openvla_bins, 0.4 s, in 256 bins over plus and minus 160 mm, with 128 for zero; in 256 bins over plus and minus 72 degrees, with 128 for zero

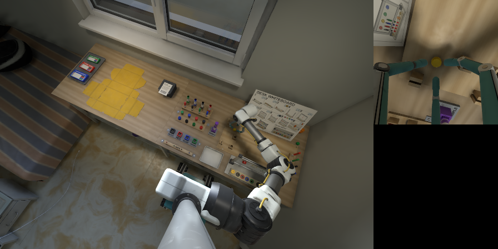R 382 24 1279, 0 36 93, -59 75 -29, 38, tips 0 -26 199, 22 12 199, -22 13 199. Base. Camera 1252, 0 -36 -93

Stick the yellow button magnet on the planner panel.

128 129 130 128 128 128 56 128 128 128 128 128 128 128 128 128 128 128 128
